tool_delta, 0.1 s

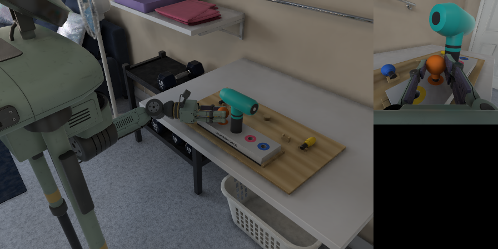R 94 650 964, 99 1 -16, -16 -2 -99, 39. Base. Camera 738, -3 59 81, 100 5 0

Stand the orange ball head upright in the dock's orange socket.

R495500500500500500462 B500500500
